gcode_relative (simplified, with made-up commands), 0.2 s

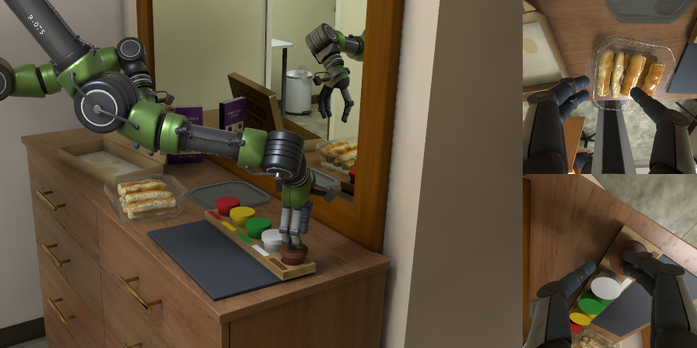R 564 -560 979, 15 7 -99, -87 -46 -16, 39, tips 0 -29 146, 12 27 146, -12 26 146. L 503 -31 1052, 0 -4 -100, -19 -98 4, 58, tips 0 38 146, 12 -37 146, -12 -37 147. Base. Camera -336 -1530 1588, 60 73 -34, 78 -63 2

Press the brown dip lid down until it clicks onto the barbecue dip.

T1 G91 G1 X1.1 Y6.7 Z17.0 A0.0 B0.0 C0.0 S43.9
T2 G91 G1 X0.8 Y-0.7 Z-0.5 A0.0 B0.0 C0.0 S58.4
